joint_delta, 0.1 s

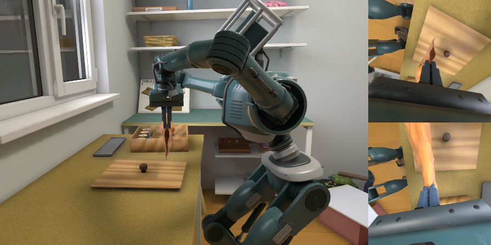R joints 101 44 -76 118 -71 93 -9, 366 -110 202, 2 21 -98, 100 -5 1, 2. L joints 128 36 -110 112 125 -73 -25, 382 84 199, -1 -20 -98, 100 -5 0, 3. Torso joints 255. Base. Camera 452 1088 410, -12 -97 -20, -99 13 -2

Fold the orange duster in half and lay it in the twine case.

R500597505548524515440502 L505428515508511543577503 T501
